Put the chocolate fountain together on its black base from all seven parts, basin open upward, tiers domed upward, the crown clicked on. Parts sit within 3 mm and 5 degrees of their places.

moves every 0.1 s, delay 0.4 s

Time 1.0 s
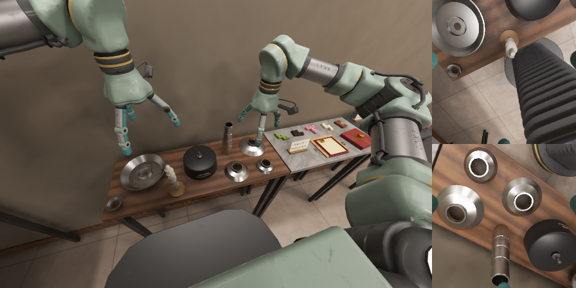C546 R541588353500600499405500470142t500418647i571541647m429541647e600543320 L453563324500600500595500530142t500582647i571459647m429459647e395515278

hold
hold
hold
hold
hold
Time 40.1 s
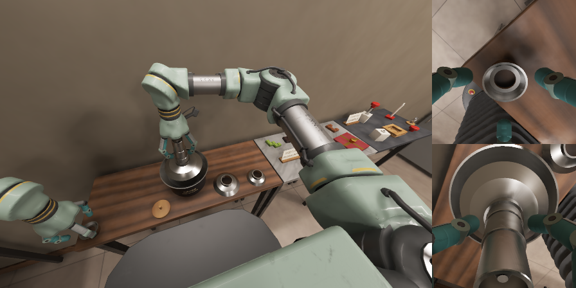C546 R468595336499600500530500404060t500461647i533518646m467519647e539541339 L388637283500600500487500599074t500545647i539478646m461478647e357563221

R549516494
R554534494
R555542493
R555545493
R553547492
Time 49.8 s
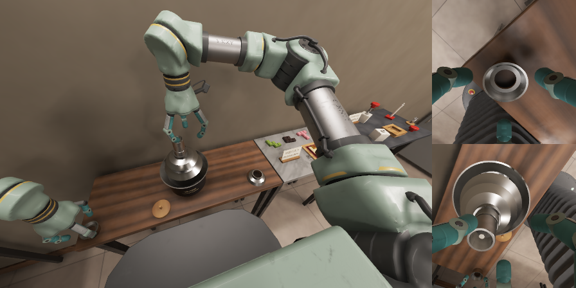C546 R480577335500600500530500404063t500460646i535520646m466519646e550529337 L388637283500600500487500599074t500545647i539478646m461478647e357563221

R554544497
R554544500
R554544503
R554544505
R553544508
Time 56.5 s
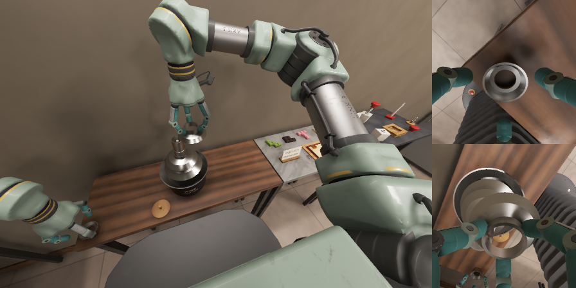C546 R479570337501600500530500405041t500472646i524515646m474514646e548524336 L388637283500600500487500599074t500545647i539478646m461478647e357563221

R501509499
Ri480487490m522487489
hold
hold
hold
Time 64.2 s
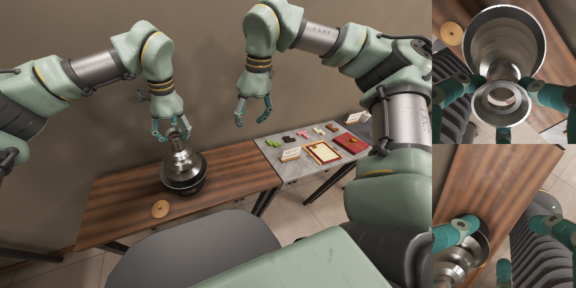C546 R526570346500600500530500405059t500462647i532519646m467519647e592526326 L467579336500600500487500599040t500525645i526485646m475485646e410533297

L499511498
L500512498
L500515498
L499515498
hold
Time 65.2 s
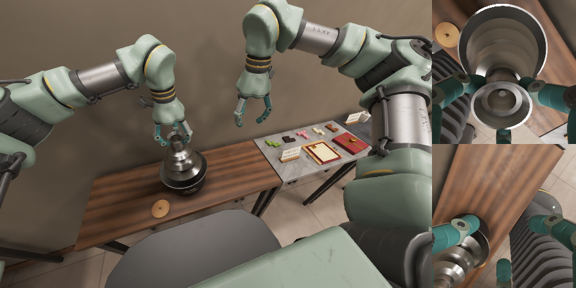C546 R526570347500600500530500405059t500462647i532519646m467519647e592527326 L467584337500600501487499599039t500525645i525486645m475485645e409537298

hold
L500493497
hold
hold
hold
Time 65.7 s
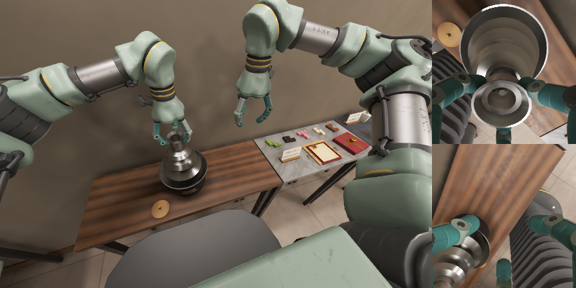C546 R526570346500600500530500405059t500462647i532519646m467519647e592526325 L467583336500600500487500599039t500525645i525485645m475485645e410536297

hold
L499501498
L499504498
hold
hold
hold
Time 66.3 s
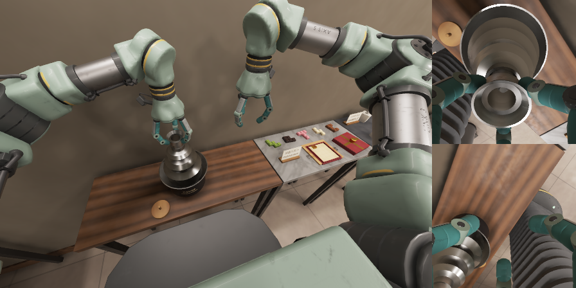C546 R527570346500600500530500405059t500462647i532519646m467519647e592526325 L467582336500600500487500599039t500525645i525485645m475485645e410535297

Lt500473486i466520479m535520478
Lt500490496i487508495m513508495
Lt500501500i500500501m500500501
Lt500502500i501499500m498499500
Lt500502500i502498500m498499500
Lt500503499i503498499m497498499
Lt500514500i511493500m489494500
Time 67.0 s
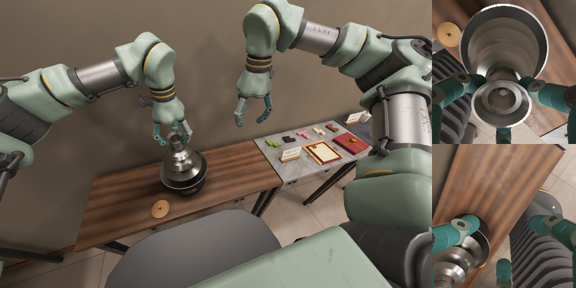C546 R527570346500600500530500405059t500462647i532519646m467519647e592526326 L467583336500600500487500599041t500526645i526485646m475485646e410536297

L499496498t500524500i518489500m482490500
L499488498t500524501i519489501m481489501
L498477498
L492467495
L483463489i502499500
L467467481
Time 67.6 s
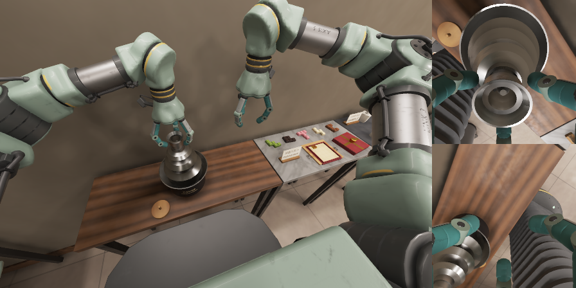C546 R526570346500600500530500405059t500462647i532519646m467519647e592526326 L467583336500600500487500599067t500541646i536479646m464479646e410536297

L453476473
L442486468e450498467
L438493466
L438499466
L441501467
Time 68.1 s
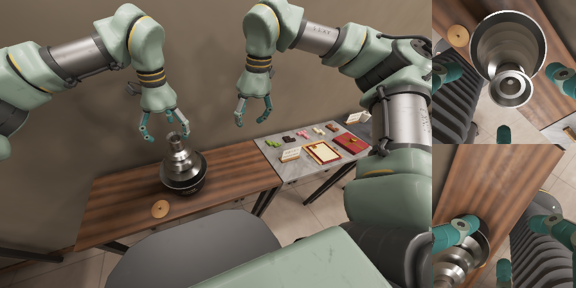C546 R526570346500600500530500405059t500462647i532519646m467519647e592526325 L462572334499600500487500599097t500556646i549472647m451472647e406528294

L451502472
L462502478
L477501486
hold
hold
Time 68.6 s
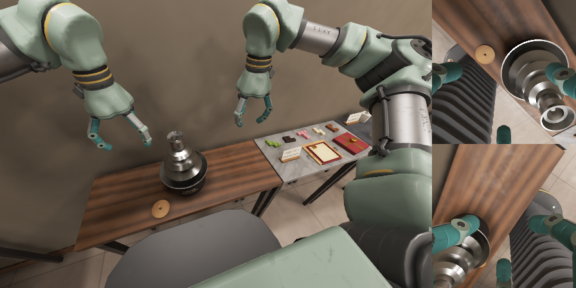C546 R527570346500600500530500405059t500462647i532519646m467519647e592526326 L439569321500600501487499599097t500556646i549472647m451472647e386528278

L500499499500500500500
hold
hold
hold
hold
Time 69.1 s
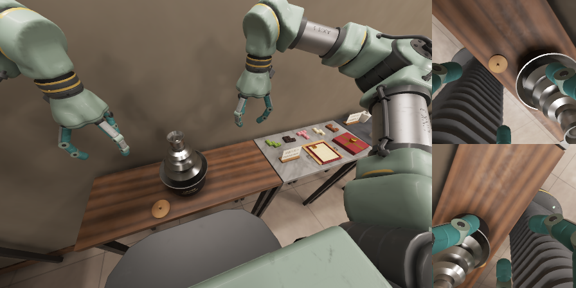C546 R527570346500600500530500405059t500462647i532519646m467519647e592526326 L428570316500600500487500599097t500556646i549472647m451472647e378528270

hold
hold
hold
hold
hold
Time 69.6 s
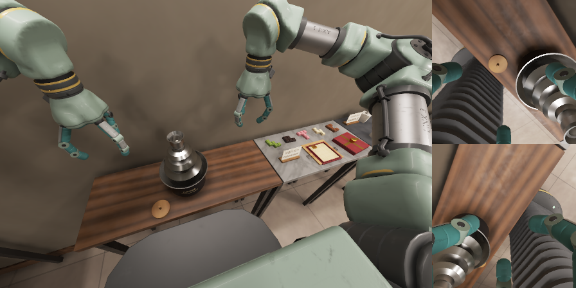C546 R527570346500600500530500405059t500462647i532519646m467519647e592526326 L428570316500600500487500599097t500556646i549472647m451472647e378528270

hold
hold
hold
hold
hold
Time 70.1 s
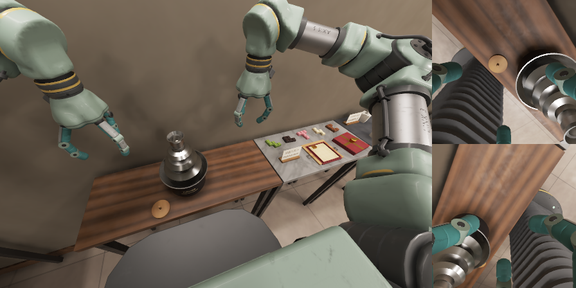C546 R527570346500600500530500405059t500462647i532519646m467519647e592526326 L428570316500600500487500599097t500556646i549472647m451472647e378528270

done
